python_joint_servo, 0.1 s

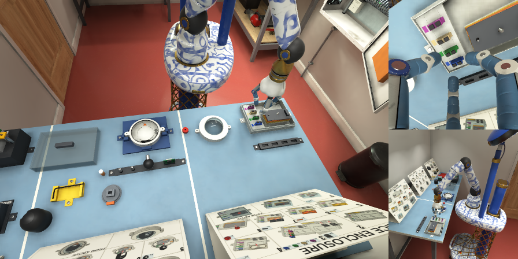R joints -49 23 -2 118 1 37 1, 333 296 955, 2 2 -100, 70 71 2, 40, tips 0 -28 147, 24 14 147, -24 14 147. Torso joints 583. Base. Camera 846 -11 1542, -55 4 -84, -1 100 6
arm.servo_j([-0.856, 0.409, -0.034, 2.064, 0.018, 0.644, 0.015])
arm.gripper.move(0.040)
arm.move_thumb(0.000, -0.028, 0.147)
arm.move_index(0.024, 0.014, 0.147)
arm.move_middle(-0.024, 0.014, 0.147)
torso.move(0.583)
base.move(0.000, 0.000, 0.000)

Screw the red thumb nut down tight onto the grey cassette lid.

arm.servo_j([-0.663, 0.342, 0.021, 2.180, -0.018, 0.602, -0.378])
arm.move_middle(-0.024, 0.014, 0.146)
